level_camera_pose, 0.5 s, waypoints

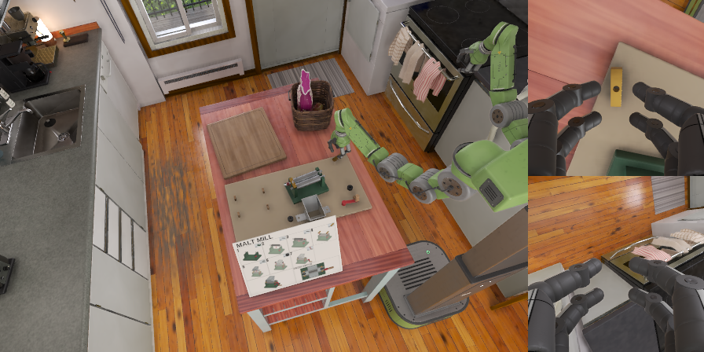R 825 1068 1229, -8 90 43, 0 -43 90, 27, tips 18 -21 146, 18 21 147, -18 21 146, -18 -22 147. L 250 1358 988, 0 100 0, 57 0 -82, 31, tips 18 24 146, 18 -23 147, -18 -23 147, -18 23 147. Base. Camera 1439, -8 84 53, 100 10 0
R706767557492590543500457590027t500500500i500500500m500500500r500500500 L563840497500600500557500418031t500500500i500500500m500500500r500500500 B500500500

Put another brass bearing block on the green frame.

L563851497500600499557500418031
